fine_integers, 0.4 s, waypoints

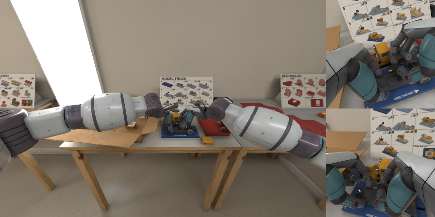R 840 -99 59, -1 61 -79, 100 0 0, 6, tips 24 39 133, 27 74 136, 8 56 78. L 830 -47 45, 0 -34 -94, -100 0 1, 24, tips 22 -27 153, 22 -87 154, 9 -55 79. Base. Head 0 28. Camera 265 1 469, 88 0 -47, 0 -100 0
83968,-9911,5889,-18364,-18420,-6258,576,2411,3907,13291,2672,7395,13573,845,5650,7775,82996,-4686,4548,20348,-20267,3497,2358,2189,-2728,15308,2224,-8733,15444,879,-5519,7862,0,0,0,-9,4883

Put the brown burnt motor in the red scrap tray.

88003,-18970,6104,-18452,-18323,-6459,0,2474,4546,13015,2748,6653,13197,845,5550,7874,82994,-4802,3852,20342,-20299,3431,812,2350,-5303,14684,2617,-6176,14760,879,-5521,7851,6,-3,4,-7,4884
